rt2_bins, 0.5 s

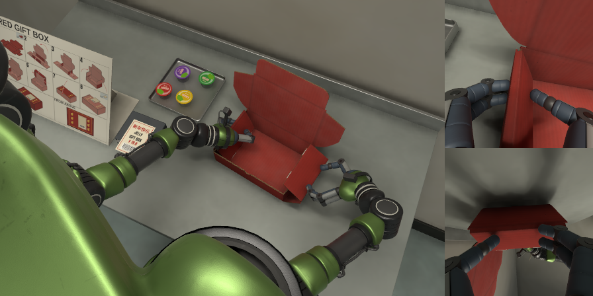R 555 -167 87, -9 81 -57, -99 -11 0, 60, tips 0 -39 137, 12 38 139, -12 38 139. L 582 116 32, 76 -5 -65, 8 -98 17, 29, tips 0 25 129, 12 -20 131, -12 -23 130. Base. Camera 59 -251 1147, 34 30 -89, 62 -79 -2

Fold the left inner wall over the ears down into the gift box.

0 129 128 128 128 128 128 115 128 122 130 128 133 130 128 133 130 128 128 128 128 128 128 204 128 128 128 128 128 128 128 128 128 128 128 128
